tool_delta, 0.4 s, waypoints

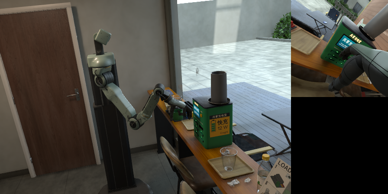R 174 683 1565, 3 100 0, 100 -3 0, 106, tips 19 -7 149, 30 119 150, 8 118 150, -14 49 79. Base. Camera 881, -3 31 95, 99 11 0

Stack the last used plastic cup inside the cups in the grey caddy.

R500500500i500500500m500500500r500500500 B609500502
